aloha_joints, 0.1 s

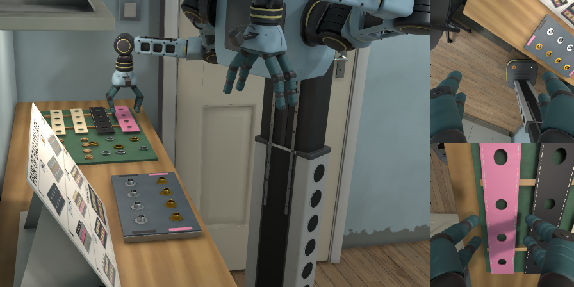R joints -52 19 63 111 53 -92 -13, 90 -569 914, 1 1 -100, 87 -49 0, 65, tips 19 -40 131, 19 40 131, -19 41 131, -19 -41 131. L joints 126 64 -110 108 109 -98 132, 430 289 1210, 0 0 -100, 0 -100 0, 112, tips 19 66 131, 19 -66 131, -19 -66 131, -19 66 131. Torso joints 816. Base. Camera 1281 969 1494, -69 -64 -34, -69 72 5
[2.204, 1.125, -1.918, 1.890, 1.895, -1.707, 2.312, 1.00, 0.019, 0.066, 0.131, 0.019, -0.066, 0.131, -0.019, -0.066, 0.131, -0.019, 0.066, 0.131, -0.911, 0.326, 1.104, 1.936, 0.929, -1.610, -0.227, 0.58, 0.019, -0.040, 0.131, 0.019, 0.040, 0.131, -0.019, 0.041, 0.131, -0.019, -0.041, 0.131, 0.816, 0.000, 0.000, 0.000]

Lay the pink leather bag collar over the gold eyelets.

[2.204, 1.125, -1.918, 1.890, 1.895, -1.707, 2.312, 1.00, 0.019, 0.066, 0.131, 0.019, -0.066, 0.131, -0.019, -0.066, 0.131, -0.019, 0.066, 0.131, -0.913, 0.325, 1.102, 1.936, 0.921, -1.609, -0.225, 0.58, 0.019, -0.041, 0.131, 0.019, 0.041, 0.131, -0.019, 0.040, 0.131, -0.019, -0.041, 0.131, 0.816, 0.000, 0.000, 0.000]
